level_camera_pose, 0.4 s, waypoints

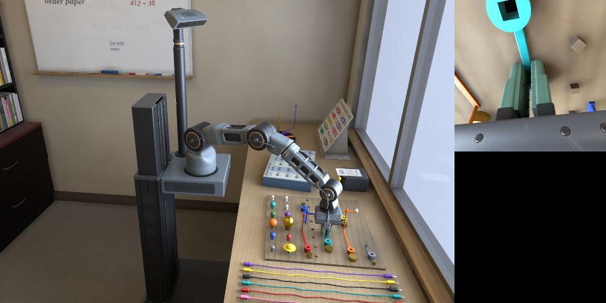R 398 873 1201, 0 100 0, -99 0 11, 7. Base. Camera 896, 0 40 92, 100 -1 0
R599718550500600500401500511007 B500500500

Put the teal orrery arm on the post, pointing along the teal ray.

R599704552500600500401500511000
